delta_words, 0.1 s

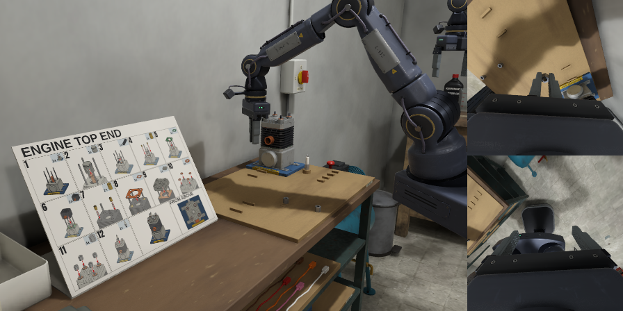R 725 88 1335, 0 100 0, 96 0 29, 110. L 65 282 1190, 0 100 -1, -30 1 95, 13. Base. Camera 1298, 0 27 96, 100 0 0

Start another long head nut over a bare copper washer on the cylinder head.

R right 0 tipaway 0 L right 20 up 35 away 30 ccw 12 close 13 B500500500
